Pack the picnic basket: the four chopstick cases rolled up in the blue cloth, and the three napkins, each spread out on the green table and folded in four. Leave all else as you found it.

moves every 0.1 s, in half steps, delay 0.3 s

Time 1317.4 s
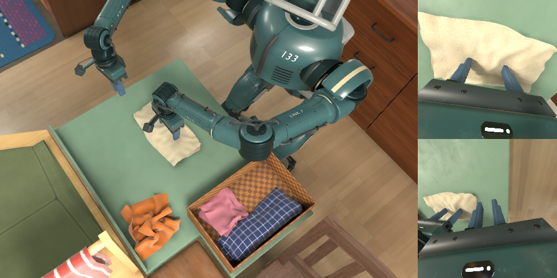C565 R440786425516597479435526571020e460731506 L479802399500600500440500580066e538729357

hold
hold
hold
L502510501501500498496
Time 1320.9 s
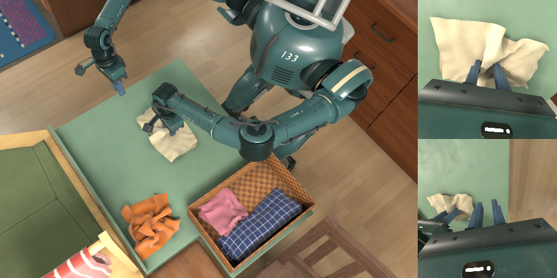C565 R440786425516597479435526571020e460731506 L479802399500600500439500580027e538729357

L503510500500500500496
hold
L501510498500500500497
hold
L500510500501500498497
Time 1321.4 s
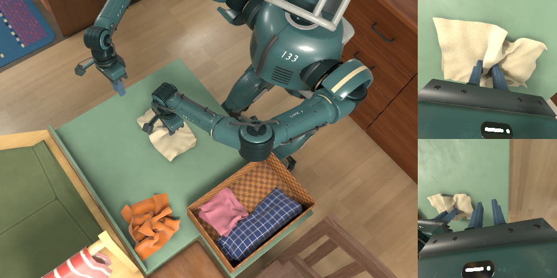C565 R440786425516597479435526571020e460731506 L479802399500600500439500580023e538729357

hold
hold
hold
L500510500500500500495
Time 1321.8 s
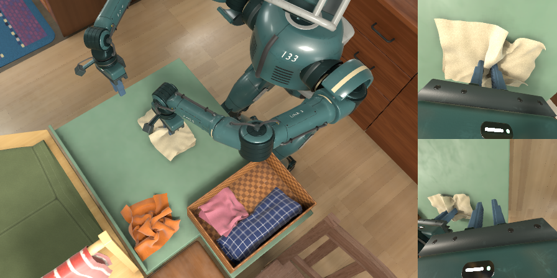C565 R440786425516597479435526571020e460731506 L479802399500600500439500580018e538729357

hold
hold
hold
L500510500500502500496
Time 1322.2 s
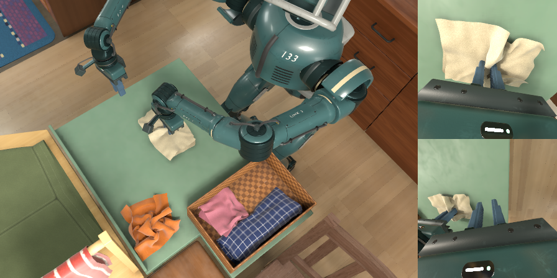C565 R440786425516597479435526571020e460731506 L479802399500600500439500579014e538730357

hold
L500510500501500498497
hold
L503510500500500500497
hold
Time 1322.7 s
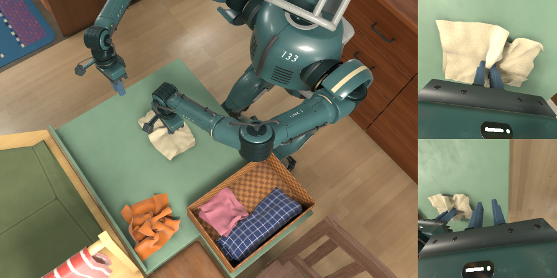C565 R440786425516597479435526571020e460731506 L479802399500600499440500580011e538729357

L501510498
L501510498501500498500
hold
hold
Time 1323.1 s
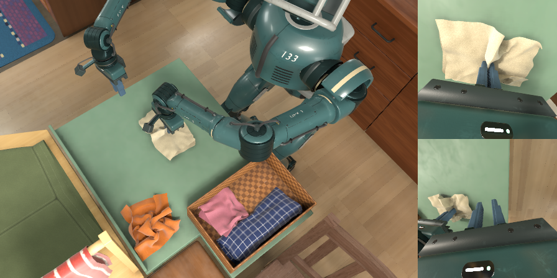C565 R440786425516597479435526571020e460731506 L479802399499600500440500580003e538729357

hold
hold
hold
hold
hold
hold
hold
hold
hold
hold
hold
hold
L501512498
hold
L501510498
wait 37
L501506498
L501502498
L501490498
L500476500
L500464500
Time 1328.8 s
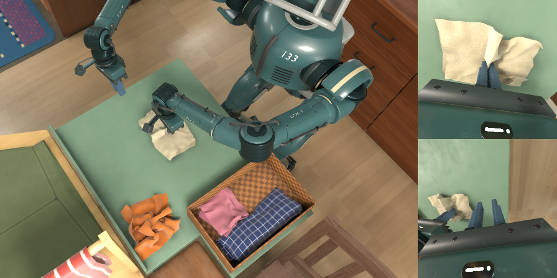C565 R440786425516597479435526571020e460731506 L479802399500600500440500580003e539730357

R500500500499500502500 L498460499
L498458499
L498460499
R501498498 L500460497498506499500
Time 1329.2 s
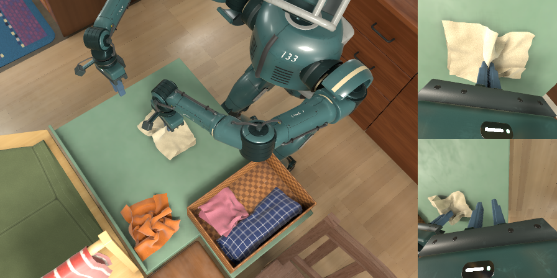C565 R440786425516597479435526571020e460731506 L479797399500600500440500580003e539728356

R501496498 L498458496501512498500
R502494497 L498460496501516498500e503478502
R502492497498500499500 L496460495500520500500
R502492497 L496464495500526500500
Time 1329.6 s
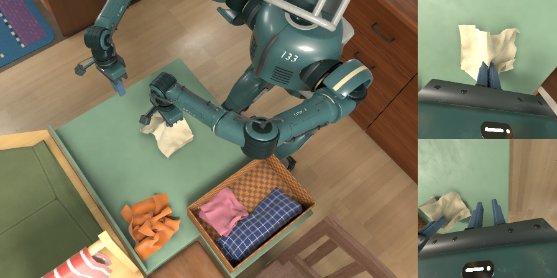C565 R440785425515597479435526571020e460731506 L479788398500600500442500582003e540723356

R502492497498502499500 L495468494500530500500
R504492495 L494476491500532500500
R502492497498500499500 L494482491500532500500
R501494498 L493488490500530500500
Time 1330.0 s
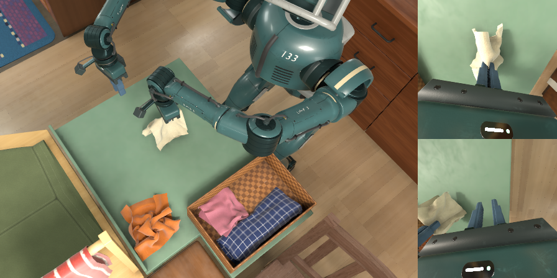C565 R441784424516596478435527571020e460730506 L479779397501600500457500590003e541720356

R501494498498500499500 L492490491500530500500
R501494498498500499500 L493492490500532500500
R501494498 L491492488499532502500
R502494497498500499500 L489494487499532502500e502496501
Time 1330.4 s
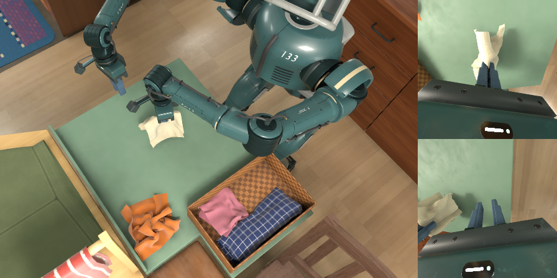C565 R441782423517596477436528571020e460730506 L477775395501600500479500598003e541719356

R502494497 L489494487500532500500
R501494498498500499500 L491496488500530500500
R501494498 L491498488500530500500
R501496498498500499500 L489498487500532500500
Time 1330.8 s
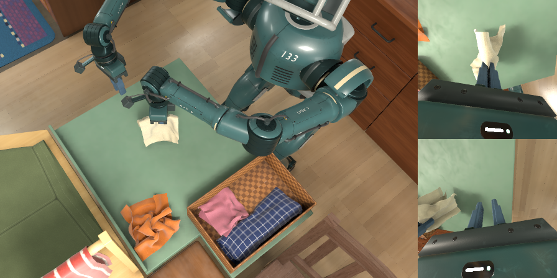C565 R442781423517596476436529571020e460730506 L475774393500600500504500600003e541719357

R502496497 L489498487502532501500
R501494498498500499500 L489500487502532501500
R502492497 L489500487500532500500
R502494497498500499500 L489500487500530500500
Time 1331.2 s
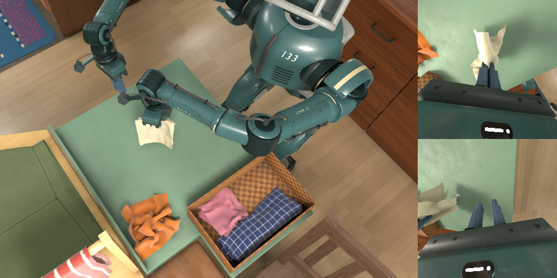C565 R442780422518595475436531570020e460729506 L473773390501600500527500596003e540720357

R502494497 L488500486500530500500
R501494498498500499500 L488500486499532502500e499498504
R502494497 L488500486499532502500
R502494497498500499500 L489500485500532500500
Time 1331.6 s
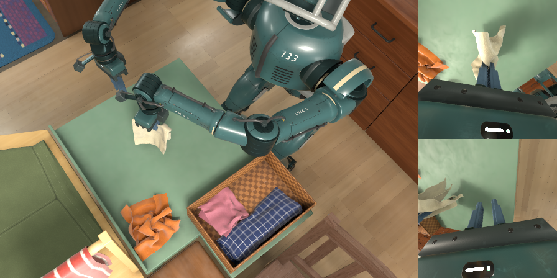C565 R442778422519595474436532570020e460729506 L471773387501600500549499587003e539722357

R502494497 L489502485500530500500
R501494498498500499500 L488500486500528500500
R501494498 L490500490500524500500
R501496498 L493500492500516500500
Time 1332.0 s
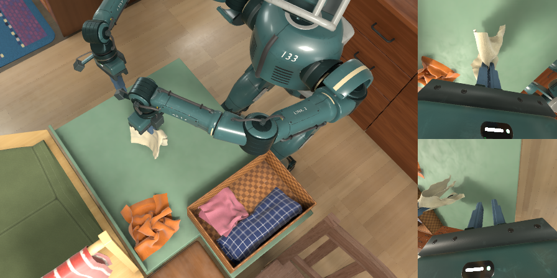C565 R443777421520594473436533570020e460729506 L468773384501600500568499573003e539723359

L496500495500510500500
hold
hold
hold
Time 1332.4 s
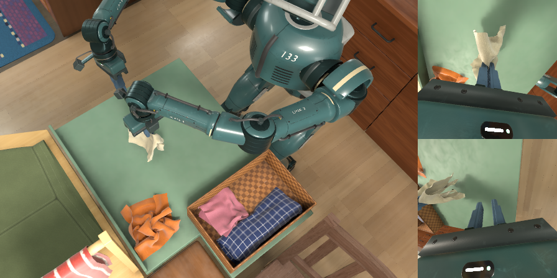C565 R443776421520594473437534570020e460729506 L467773382501600500579499562003e538724360

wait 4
L502504501498500503500
L503506502495502506500
L507512508492502511500
L511518513488500516500
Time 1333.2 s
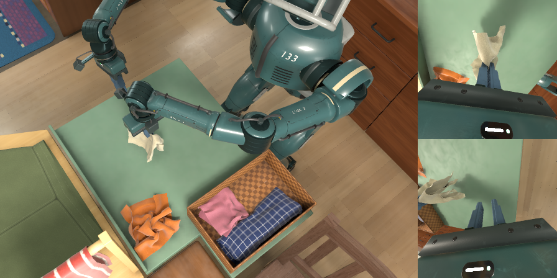C565 R443776421520594473437534570020e460729506 L466773382501600500579499561003e538724360

L514522515486500519500e522484474
L517524517485500521500e518484479
L519522521489500519500
L518522526491500516500
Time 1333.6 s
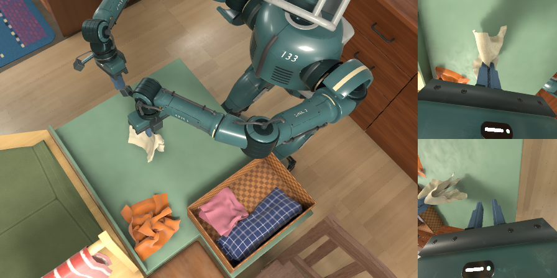C565 R443776421520594473437534570020e460729506 L468776383493600494579510560003e540723356

L519520529491500513500
L518518530492500511500
L518518530493500510500
L519520529494502508500
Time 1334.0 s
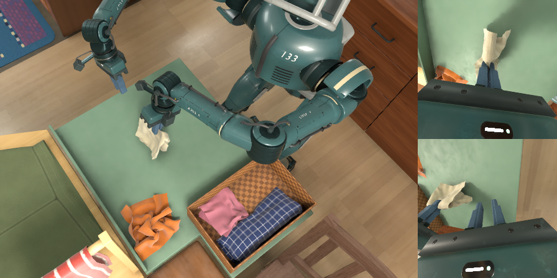C565 R443776421520594473437534570020e460729506 L471781388479596484577527558003e543721352

L518520530494502508500
L516520529494500508500
L518520530494500508500
L519520529495500506500e489498519
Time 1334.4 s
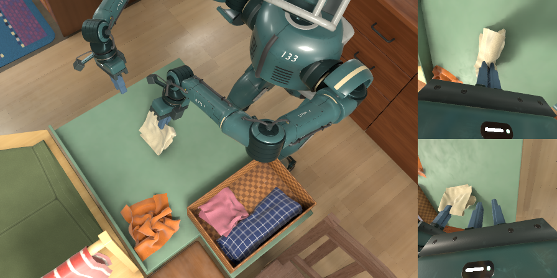C565 R443776421520594473437534570020e460729506 L475785394471593478574536556003e543720353

L518522530495500506500e489498519
L516520529495500506500e487502521
L518520530e486504522
L518520530497500500500
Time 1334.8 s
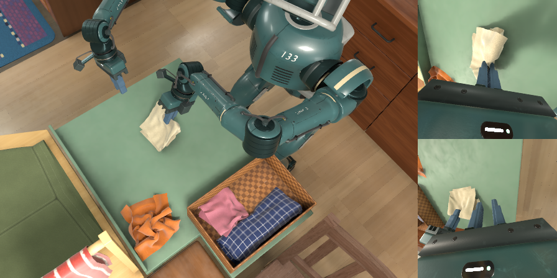C565 R443776421520594473437534570020e460729506 L479789401466590474572543554003e541720356

L519520531
L520520534500500500500
L518518533
L518518533
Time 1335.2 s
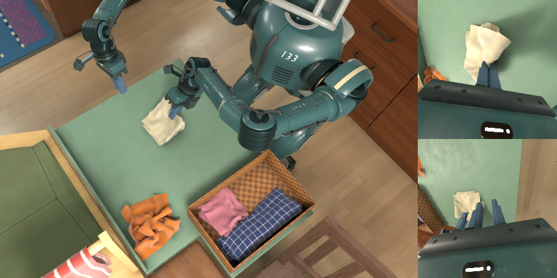C565 R443776421520594473437534570020e460729506 L482794407463588472571547553003e538721361

L516516529
L514514525
L509510519
L506506512
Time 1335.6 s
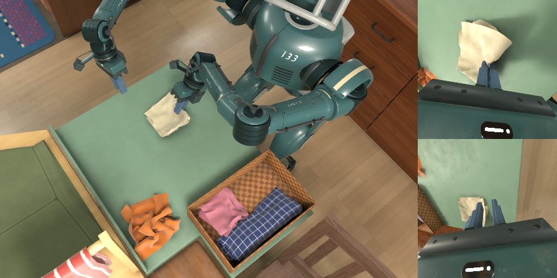C565 R443776421520594473437534570020e460729506 L486798414463588472571547553003e535724366

L504502505
hold
hold
hold
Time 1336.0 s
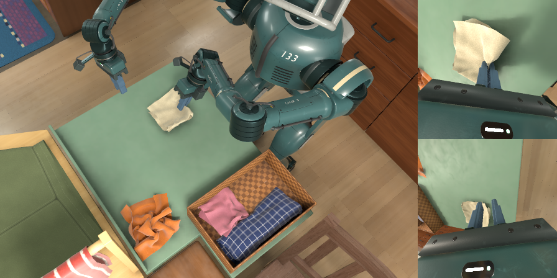C565 R443776421520594473437534570020e460729506 L488800418463588472571547553003e533725369

L498496499
L497488498501500498500
L493476492504500495500
L491466488506500492500
L491458486507500490500
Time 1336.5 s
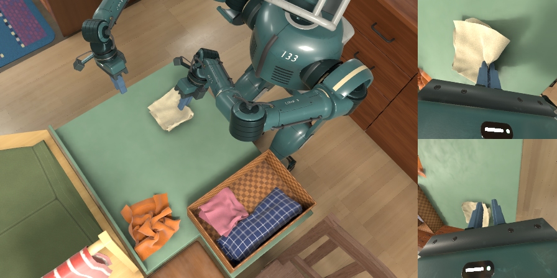C565 R443776421520594473437534570020e460729506 L488800419463588472571547553003e533725369

L492454484507500490500
L493452482507500490500
L494452478507500490500
L496452475508500489500e518478479
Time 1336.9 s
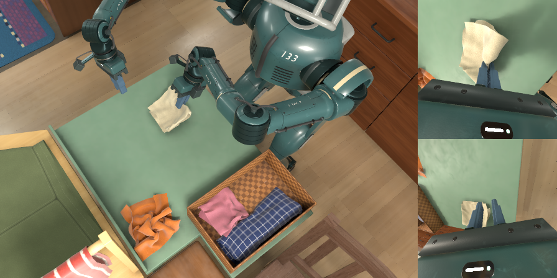C565 R443776421520594473437534570020e460729506 L487793416468591475573541555003e535723365

L499454474508500489500
L500456473507500490500
L502456470507500490500
L506458468506500492500
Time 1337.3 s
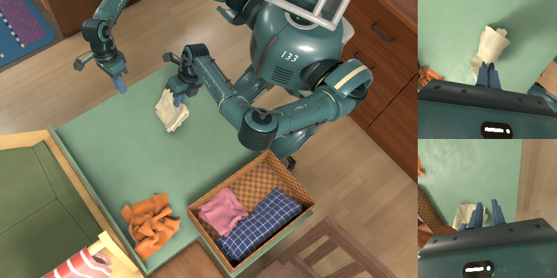C565 R443776421520594473437534570020e460729506 L486783412475595481576531557003e539719360

L508458466506500492500
L509460464506498492500
L512464464505498494500
L516466462502500494500
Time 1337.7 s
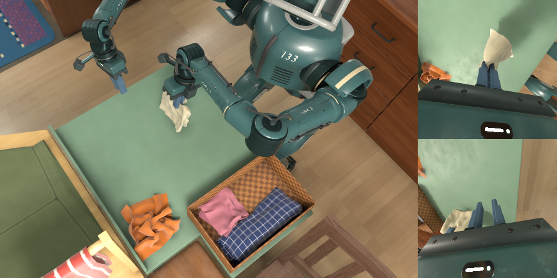C565 R443776421520594473437534570020e460729506 L487773406481597486578523558003e543716354

L518466461502500494500
L520468460504500495500
L520470460504500495500
L520472460502500497500e531486475
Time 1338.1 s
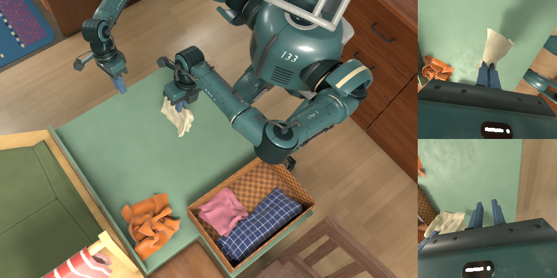C565 R443776421520594473437534570020e460729506 L490765398487599490579517560003e548714349

L521472458502500497500
R500500500 L525474456502500497500
L525478456502500497500
L526480457501500496500
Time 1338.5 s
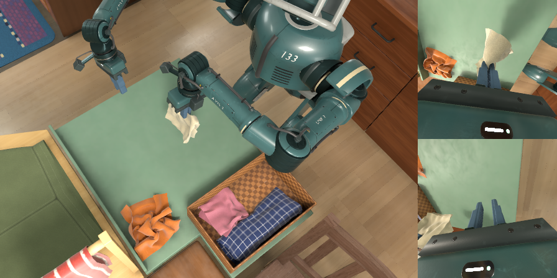C565 R443776421520594473437534570020e460729506 L494758389490599492579513560003e555712343

L526482457
L529486454501500498500
L530492455501500498500
L530496455e542502476
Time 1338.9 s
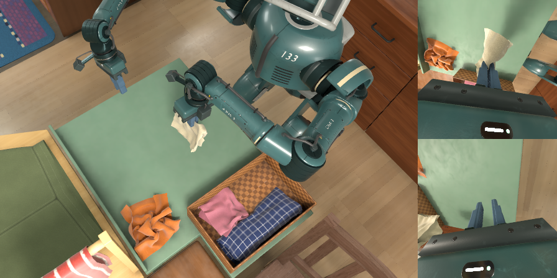C565 R443776421520594473437534570020e460729506 L500753380492600494579510560003e562711337

L533498455e545502476
L533498455e545506476
L532500456e543508479
L532502456
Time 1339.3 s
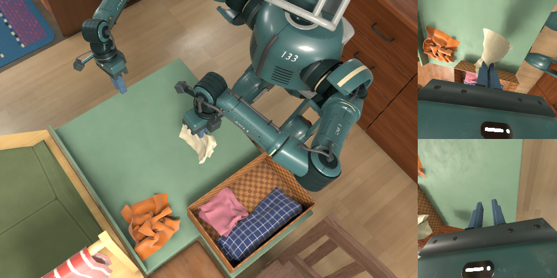C565 R443776421520594473437534570020e460729506 L506751370493600495579509560003e571712332

L532500456
L532500456
L533500455
L535500456
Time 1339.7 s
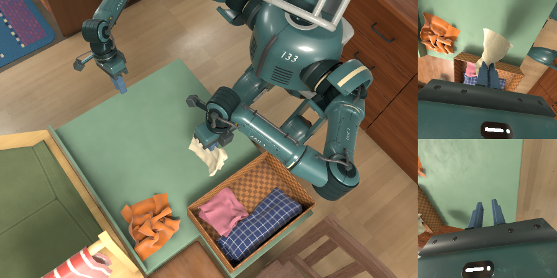C565 R443776421520594473437534570020e460729506 L514751361493600495579509560003e581714327

L535498456
L532498456
L532500456e543506492
L532502456e545506493
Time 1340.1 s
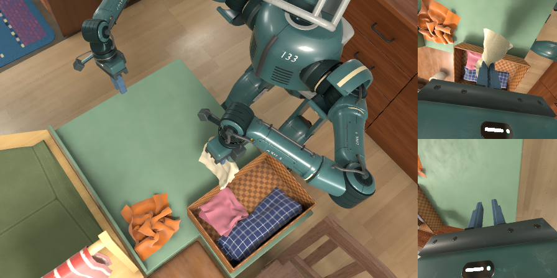C565 R443776421520594473437534570020e460729506 L521751351493600495579509560003e590717324

R500500500 L534502458e544510495
L532510459499500502500e544516495
L531520461498500503500e548518495
L529528467496500505500
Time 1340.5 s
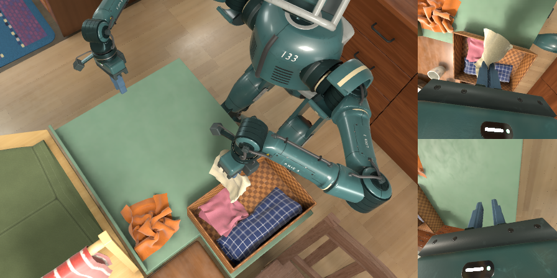C565 R443776421520594473437534570020e460729506 L528751342493600495579509560003e600719322

L527534470494500505500
L523536475494500505500
L520532480496500505500
L513522485498500503500
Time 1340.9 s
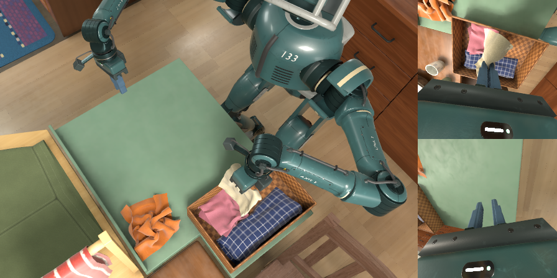C565 R443776421520594473437534570020e460729506 L535755333490599493579512560003e610723321

L509512492498500503500
hold
hold
hold
